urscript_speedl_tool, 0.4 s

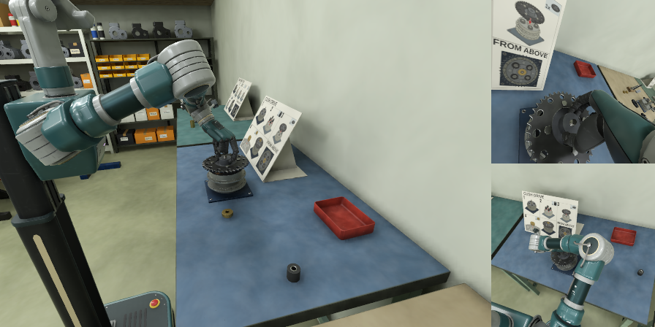R -83 349 830, 0 100 0, 89 1 -45, 35, tips 16 22 124, 24 71 125, 6 72 125, -10 40 60, -21 39 55. Base. Camera 480, -1 41 91, 100 3 0

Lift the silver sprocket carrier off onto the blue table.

speedl(in_tool([0.001, -0.005, -0.119, 0.00, 0.01, -0.02]), a=5)
rq_move(202)
set_thumb([0.000, 0.000, 0.000])
set_index([0.000, 0.000, 0.000])
set_middle([0.000, 0.000, 0.000])
set_ring([0.000, 0.001, -0.003])
set_little([-0.002, 0.003, -0.007])
set_base([0.000, 0.000, 0.000])
